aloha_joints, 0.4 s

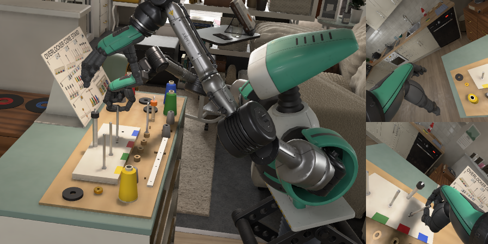R joints 91 57 -51 114 55 -100 59, 563 -249 1004, 7 -2 -100, 96 -28 7, 0, tips 18 36 106, 19 54 108, 6 45 63, -10 43 56, -22 42 51. L joints 136 22 -67 62 75 -106 37, 583 121 1251, 0 0 -100, -100 0 0, 96, tips 15 12 123, 21 -106 124, 4 -106 125, -13 -107 122, -28 -104 102. Torso joints 153. Base. Camera 602 1126 1627, -17 -89 -43, -99 15 8
[2.367, 0.384, -1.163, 1.090, 1.311, -1.851, 0.652, 1.00, 0.015, 0.012, 0.123, 0.021, -0.106, 0.124, 0.004, -0.106, 0.125, -0.013, -0.107, 0.122, -0.028, -0.104, 0.102, 1.581, 0.994, -0.895, 1.992, 0.961, -1.740, 1.022, 0.00, 0.018, 0.036, 0.106, 0.019, 0.054, 0.108, 0.006, 0.045, 0.063, -0.010, 0.043, 0.056, -0.022, 0.042, 0.051, 0.153, 0.000, 0.000, 0.000]

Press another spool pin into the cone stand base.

[2.367, 0.385, -1.163, 1.091, 1.311, -1.851, 0.652, 1.00, 0.015, 0.012, 0.123, 0.021, -0.106, 0.124, 0.004, -0.106, 0.125, -0.013, -0.107, 0.122, -0.028, -0.104, 0.102, 1.588, 0.982, -0.904, 1.980, 0.957, -1.756, 1.012, 0.00, 0.019, 0.042, 0.103, 0.021, 0.047, 0.103, 0.006, 0.045, 0.063, -0.010, 0.043, 0.056, -0.021, 0.042, 0.051, 0.153, 0.000, 0.000, 0.000]
